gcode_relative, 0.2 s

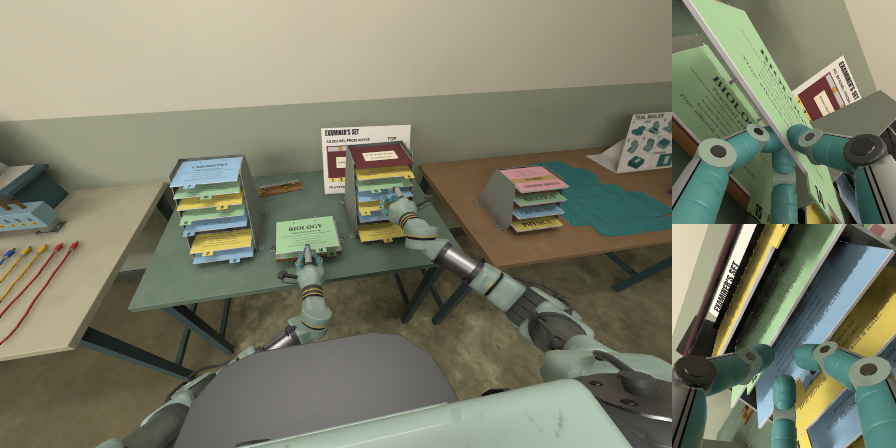R 678 -302 201, 98 0 -21, -21 1 -98, 18, tips 0 -17 147, 14 9 146, -14 9 146. L 561 7 109, 100 0 -4, 4 0 100, 0, tips 0 10 146, 5 -3 145, -4 -3 146. Base. Head -9 47. Camera 104 -15 718, 67 -11 -73, -16 -99 0

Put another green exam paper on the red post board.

T1 G91 G1 X0.0 Y0.0 Z0.0 A0.0 B0.0 C0.0 S18.0
T2 G91 G1 X10.3 Y0.6 Z-1.8 A-0.5 B0.2 C0.0 S40.8
